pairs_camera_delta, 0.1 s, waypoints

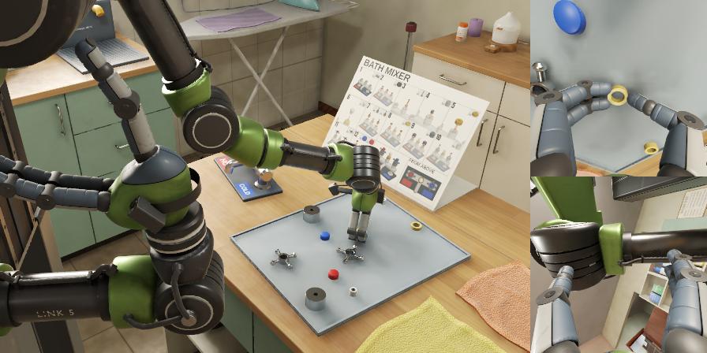R -192 -51 464, -72 -56 -41, -69 64 33, 126, tips 0 -75 146, 12 74 147, -12 74 147. L 229 137 1290, 0 85 52, 39 -48 78, 19, tips 0 19 129, 12 -17 131, -12 -17 131. Base. Camera 1666, 0 -85 -53

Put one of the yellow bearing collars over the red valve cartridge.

R: position x=+0 y=+0 z=+0 rotation rx=+0.0 ry=+0.2 rz=+0.1 index index_x=+0 index_y=+0 index_z=+0 middle middle_x=+0 middle_y=+0 middle_z=+0 | L: position x=+0 y=-7 z=-4 rotation rx=-0.1 ry=+0.0 rz=+0.0 grip=-15 thumb thumb_x=+0 thumb_y=-4 thumb_z=-2 index index_x=+0 index_y=+3 index_z=-2 middle middle_x=+0 middle_y=+4 middle_z=-1 | base forward=+0 left=+0 turn_left=+0.0
